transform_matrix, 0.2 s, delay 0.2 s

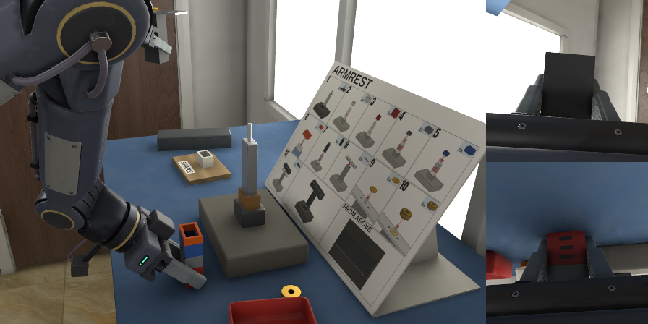R 467 -75 17, 71 0 -71, -1 100 0, 40. L 516 550 244, 66 56 -50, -65 76 0, 49. Base. Camera 369 -645 467, 27 87 -42, 95 -30 0
right matrix: -0.706 -0.008 0.708 0.467 -0.008 1.000 0.004 -0.075 -0.708 -0.003 -0.706 0.017; gripper: 0.040
left matrix: -0.383 -0.646 0.660 0.516 -0.325 0.763 0.558 0.550 -0.865 -0.001 -0.502 0.244; gripper: 0.049
base: 0.000 0.000 0.000

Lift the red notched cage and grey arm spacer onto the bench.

right matrix: -0.707 -0.010 0.707 0.466 -0.010 1.000 0.004 -0.075 -0.707 -0.005 -0.707 0.017; gripper: 0.058
left gripper: 0.039
